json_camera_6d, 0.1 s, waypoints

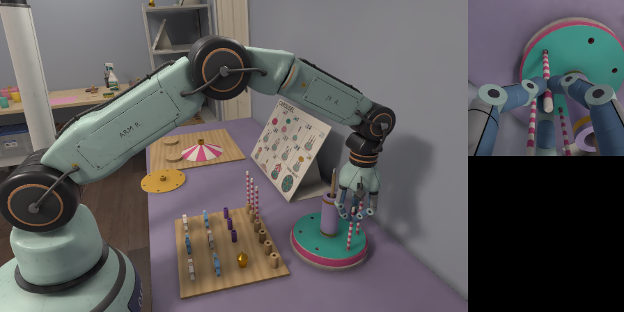R 297 149 748, 3 90 43, -62 -32 72, 1, tips 0 -8 146, 8 5 146, -8 4 146. Base. Camera 616, -5 -90 -42
{"arm": {"position": [0.297, 0.149, 0.748], "rotation": [-0.783, 0.283, -0.553, -0.621, -0.320, 0.716], "gripper": 0.001, "thumb": [0.000, -0.008, 0.146], "index": [0.008, 0.005, 0.146], "middle": [-0.008, 0.004, 0.146]}, "base": [0.000, 0.000, 0.000]}

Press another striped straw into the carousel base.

{"arm": {"position": [0.297, 0.158, 0.754], "rotation": [-0.783, 0.281, -0.555, -0.621, -0.320, 0.715], "gripper": 0.014, "thumb": [0.000, 0.011, 0.135], "index": [-0.015, -0.009, 0.129], "middle": [0.015, -0.009, 0.129]}, "base": [0.000, 0.000, 0.000]}
